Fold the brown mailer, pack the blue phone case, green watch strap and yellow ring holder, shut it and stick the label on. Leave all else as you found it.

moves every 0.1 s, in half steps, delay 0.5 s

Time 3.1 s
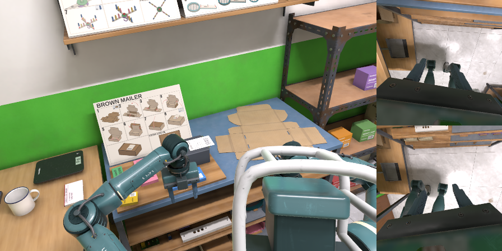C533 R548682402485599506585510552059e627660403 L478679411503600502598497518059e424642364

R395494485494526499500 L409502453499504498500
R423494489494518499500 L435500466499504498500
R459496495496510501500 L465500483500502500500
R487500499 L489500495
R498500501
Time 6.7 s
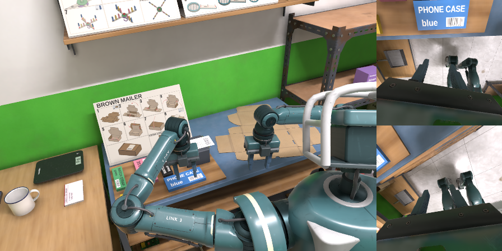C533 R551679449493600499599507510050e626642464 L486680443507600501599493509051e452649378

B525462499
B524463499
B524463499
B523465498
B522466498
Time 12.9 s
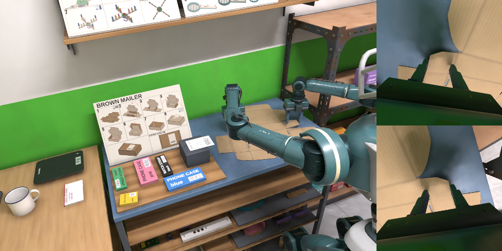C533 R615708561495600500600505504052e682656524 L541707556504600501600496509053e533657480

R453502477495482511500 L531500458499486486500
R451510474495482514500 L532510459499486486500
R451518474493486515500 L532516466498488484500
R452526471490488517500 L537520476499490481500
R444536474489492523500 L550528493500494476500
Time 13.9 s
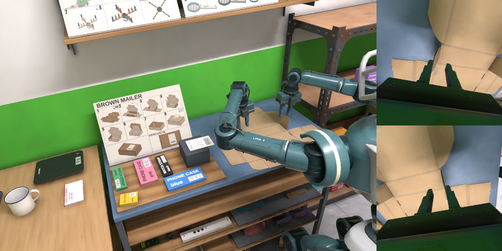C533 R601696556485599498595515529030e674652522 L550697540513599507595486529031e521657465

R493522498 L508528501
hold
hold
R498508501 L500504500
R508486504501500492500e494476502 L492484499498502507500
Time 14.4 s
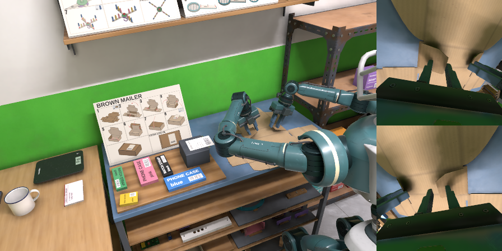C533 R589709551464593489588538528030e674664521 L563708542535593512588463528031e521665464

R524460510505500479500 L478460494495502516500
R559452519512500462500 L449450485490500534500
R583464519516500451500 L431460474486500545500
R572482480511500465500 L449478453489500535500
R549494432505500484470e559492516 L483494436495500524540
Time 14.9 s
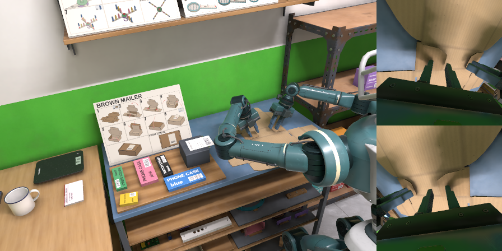C533 R588709550462592488588540527030e675665521 L563710542538592512587460528030e521666463

R531502400506502495500e566500516 L524504435502500516540
R522504385510502500500e555500512 L560510446507500512540
R520504374512500503500 L580518464511500515535
R519502370515500504500 L589526480513498515500e518504531
R518504368515500504500 L561540492510498510500e513506525
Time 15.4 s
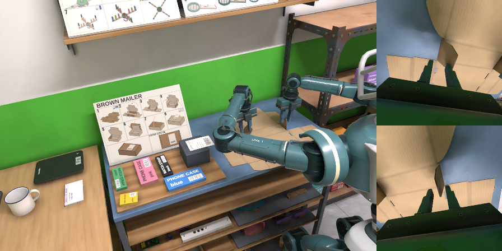C533 R605701547492600498595508530027e680654523 L551701532508600503595492530036e518658461

R518504368515502504500 L525552497
R516508369515502504500 L504548499
R515514378515500504500 L500536500
R510536419515500504500 L498522501
R504554468514500505500e471510494
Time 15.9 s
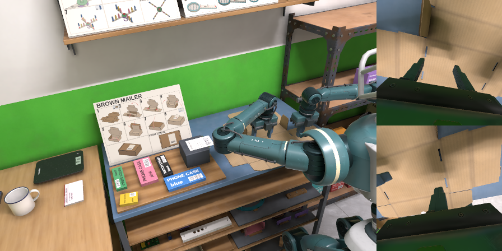C533 R610701516491599510595506530000e689654525 L570706523495599512595501531076e519658462

R501540492508500504500e486506498
R499514498e496506498
L498516501500500503500
hold
hold
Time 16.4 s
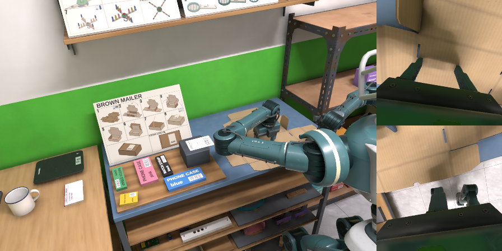C533 R614707488487596526595505530000e679654523 L571713523495599514595500531079e520661463

hold
R500500503
R498502504
R498502504
hold
hold
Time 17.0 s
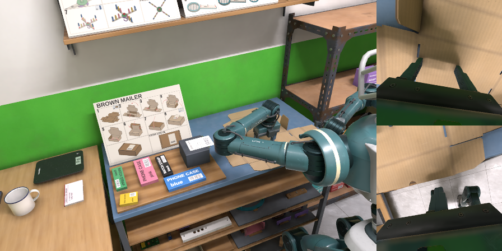C533 R615711488486595528595506530000e678655523 L571713523495599514595500531079e520661463

R509510509503500500500 L498518501
R515522517507500502500 L498520501
R507534520510500503500
R498536521512500503500
R494516522512500503500
R494490522508500504500
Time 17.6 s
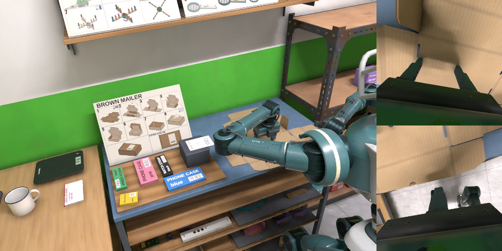C533 R614711488486595528595506530000e678655523 L571713523495599514595500531079e520661463

R493468520502500503500
R492454523499500506500
R488450534499502508500
R483452542498502511500 L498522497497502502500
R481458551498500514500e545478507 L498522494
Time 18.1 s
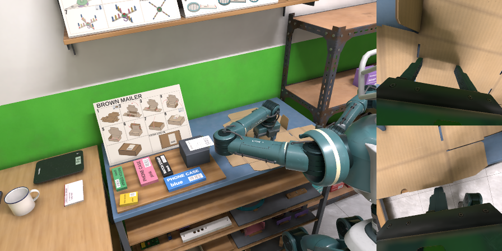C533 R615717493483591538595505530000e680657523 L571713523495599514595500531079e520661463

R482468560497500517500
R482482563498500514500
R482496563498502511500
R481506556
R484512549
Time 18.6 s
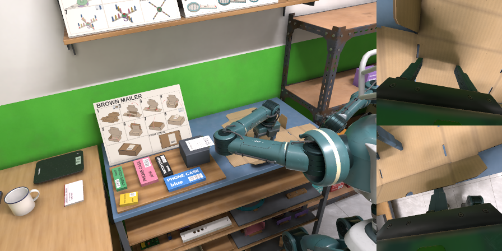C533 R614707499478591536595511530000e685652525 L571713524495599515595500532079e520661463

R488518538
R492522526
R496526515500500500500
R500528507
R501524502
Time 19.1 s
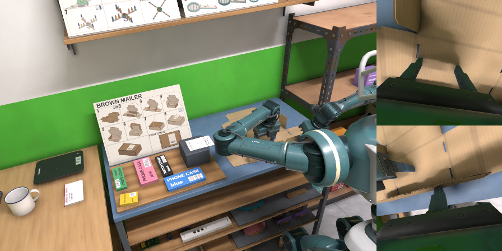C533 R609703513468588534593522529000e695653526 L571713524495599515595500532079e520662463

hold
hold
hold
hold
R502512499
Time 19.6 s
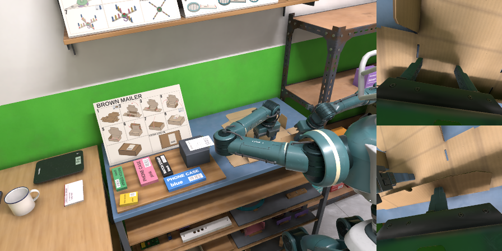C533 R607706519467588535593523530000e695656526 L571713524495599515595500532079e520662463

R504490495
R506462491496500498535e499472498
R506430488495500496500e499452498
R508418494494500492500e498446497
R499446543488498487500
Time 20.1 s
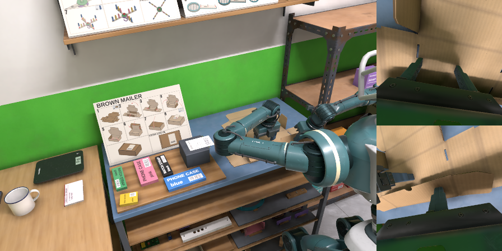C533 R607707519467587536593523530000e695656526 L571713524495599515595500532079e520662463

R491486593480498480500
R487504618478498477500
R487504618480496475500
R489502607482496479500
R490502591485498483500
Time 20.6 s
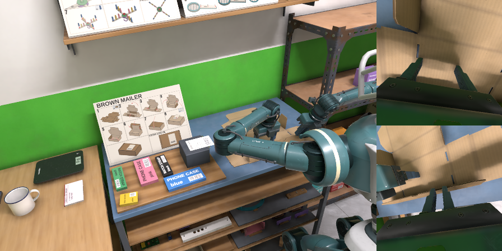C533 R609694517470590533593521529021e695647525 L571713524495599515595500531079e520661463

R490502581487498485500
R491502573489498485500
R495502554493500490500
R496500525496500495500
hold
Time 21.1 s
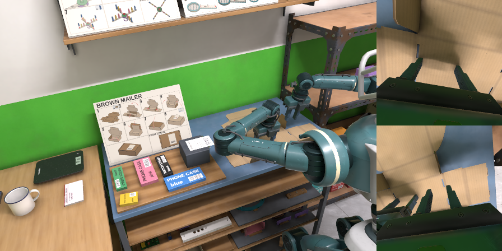C533 R605692545488598514595507530035e685647524 L571713524495599515595500531079e520661463

hold
R500502503
R498508504
R491524509500498500500
R488534511500494500481
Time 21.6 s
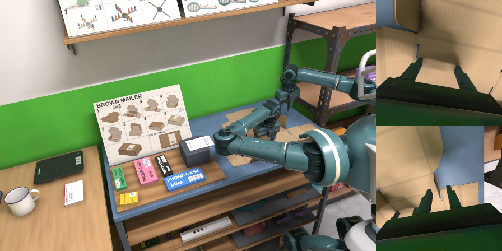C533 R604693561498600504595501530035e668647519 L571713524495599515595500531079e520661463

R487536512502494499500
R489532508502496499500
R490528503500498500500
R494520502
hold
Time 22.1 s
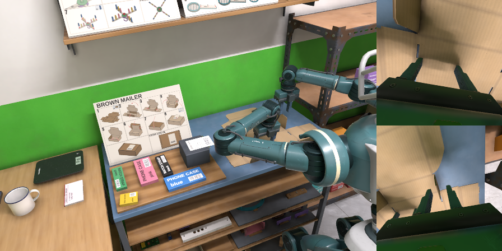C533 R603695562498600505595500531035e666648518 L571713524495599515595500531079e520661463

R497504500500500500475
hold
hold
hold
hold
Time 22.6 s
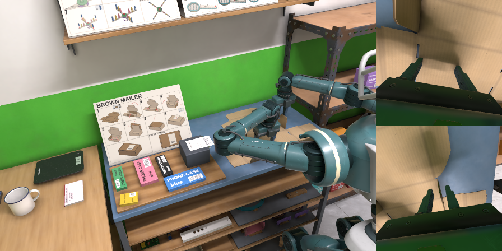C533 R601703563498600505594500534025e662652516 L571713524495599515595500531079e520661463

hold
R505492489507500502507e543488518
R510484473514500505500
R515480459516500505500
R515482447518500507507
R516492437520498507500
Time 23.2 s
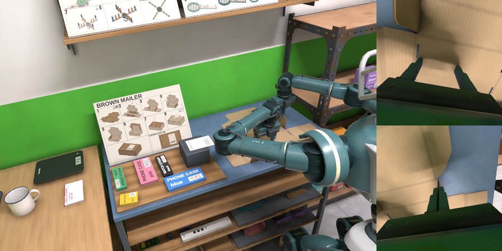C533 R600703563498600505594500534002e662652516 L571713524495599515595500531079e520661463

R518506433520496507500
R518522433520496507500e548496507
R516536437518496507500
R512544449514496505500
R507544462510498503500
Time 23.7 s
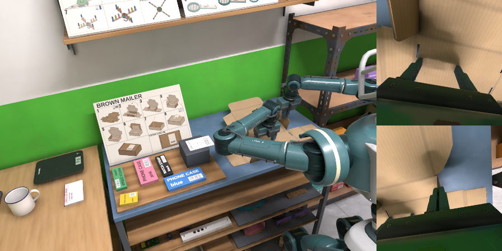C533 R604699556493598520595500533003e679649523 L571713523496599514595500530079e520661463

R502536476
R499524488
R498520497497496500500
R495526504501496502500
R491536509503498500500
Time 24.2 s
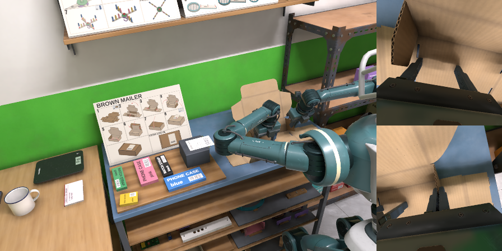C533 R609703541485590542594500533003e691648525 L571713523496599514596500530079e520661463

R491540514503498500500
R492536513499498498500
R495526511486498495500
R494520509477498492500
R495516511473500490500e486504501
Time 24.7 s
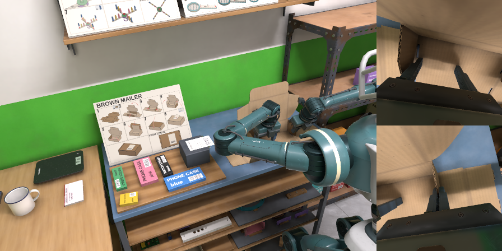C533 R610707537484588545594501534003e692651525 L571713523495599515595500530079e520661463

R494514509475500489500e483502500
R495512511476498490500e484506499
R497516510479498491500
hold
R498510507
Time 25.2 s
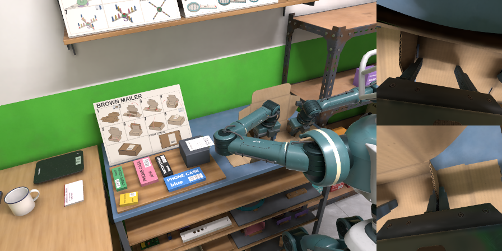C533 R609712539485591539594501534003e691654525 L571713523495599515595500531079e520661463

hold
hold
R498510507499500498490 L501502502497500502500
R498512507 L504484505497498502460
R498516504 L506460505498498501460
